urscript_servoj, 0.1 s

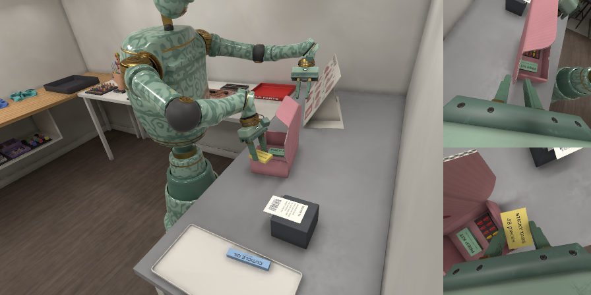R joints 85 37 -102 115 88 -98 133, 449 -157 124, 26 -11 -96, -33 -94 2, 49. L joints 69 39 -56 79 129 -97 -30, 552 167 228, -2 -62 -78, -100 1 1, 27. Torso joints 344. Base. Camera 691 -937 671, -39 76 -52, 92 38 -13
servoj([1.4904, 0.6397, -1.7770, 1.9993, 1.5318, -1.7064, 2.3130]) # right
rq_move(141) # right
servoj([1.2115, 0.6879, -0.9836, 1.3781, 2.2494, -1.6856, -0.5182]) # left
rq_move(192) # left
set_torso([0.344])
set_base([0.000, 0.000, 0.0000])

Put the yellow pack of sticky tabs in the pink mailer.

servoj([1.4724, 0.4654, -1.7471, 1.8905, 1.5236, -1.6777, 2.1406]) # right
rq_move(147) # right
set_base([0.000, 0.000, 0.0003])
